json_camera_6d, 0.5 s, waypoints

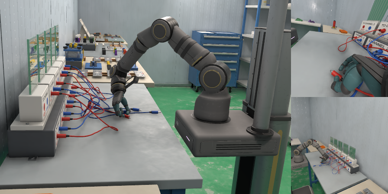R -81 81 1347, 43 90 -3, -48 21 -85, 9, tips 14 23 91, 15 54 92, 6 36 61. Base. Camera 439, 5 -96 -26
{"arm": {"position": [-0.081, 0.081, 1.347], "rotation": [0.760, -0.383, -0.525, -0.484, 0.206, -0.850], "gripper": 0.009, "thumb": [0.014, 0.023, 0.091], "index": [0.015, 0.054, 0.092], "middle": [0.006, 0.036, 0.061]}, "base": [0.000, 0.000, 0.000]}

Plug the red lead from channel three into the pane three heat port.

{"arm": {"position": [-0.083, 0.088, 1.350], "rotation": [0.748, -0.378, -0.546, -0.509, 0.201, -0.837], "gripper": 0.008, "thumb": [0.014, 0.025, 0.091], "index": [0.014, 0.053, 0.092], "middle": [0.006, 0.036, 0.062]}, "base": [0.000, 0.000, 0.000]}
